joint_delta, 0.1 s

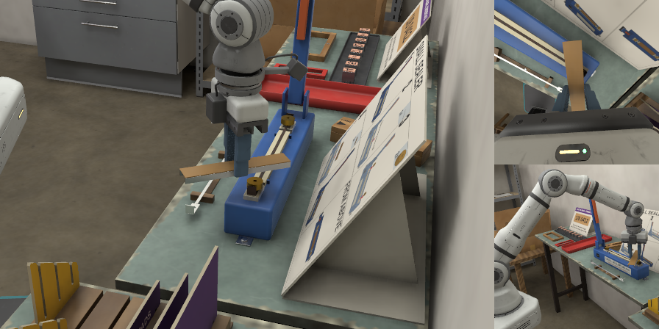R joints 31 39 83 0 59 -48, 588 -314 116, 0 1 -100, 30 -96 -1, 28. Torso joints 443. Base. Camera 506 -1198 592, 10 88 -47, 100 -9 4

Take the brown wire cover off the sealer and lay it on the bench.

R553511500498490665472
